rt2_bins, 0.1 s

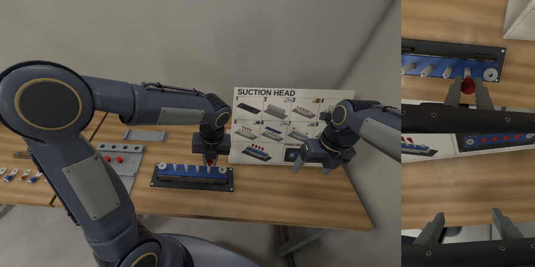R 441 -183 141, 0 0 -100, 30 -95 0, 79. L 377 121 113, 0 0 -100, 29 -96 0, 21. Base. Camera 46 28 632, 63 24 -74, 36 -93 0

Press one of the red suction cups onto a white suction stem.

0 128 128 128 128 128 128 71 128 128 128 128 128 128 254 128 128 128
